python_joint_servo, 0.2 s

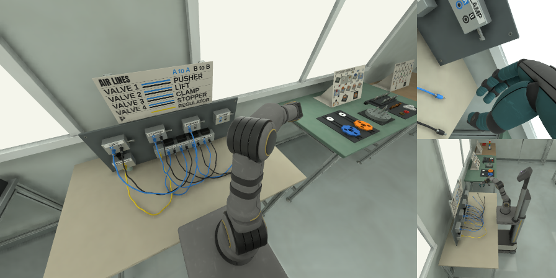R joints 8 23 -57 99 70 50 -107, 411 -362 288, 12 -31 -94, 99 9 9, 23, tips 13 22 105, 20 57 105, 5 57 105. Torso joints 585. Base. Camera 13 126 758, 64 -27 -72, -40 -92 0
arm.servo_j([0.136, 0.399, -0.998, 1.732, 1.214, 0.879, -1.869])
arm.gripper.move(0.023)
arm.move_thumb(0.013, 0.022, 0.105)
arm.move_index(0.020, 0.057, 0.105)
arm.move_middle(0.005, 0.057, 0.105)
torso.move(0.585)
base.move(0.000, 0.000, 0.000)

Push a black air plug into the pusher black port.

arm.servo_j([0.182, 0.435, -0.965, 1.744, 1.273, 0.876, -1.932])
arm.move_thumb(0.013, 0.022, 0.104)
arm.move_middle(0.005, 0.058, 0.105)
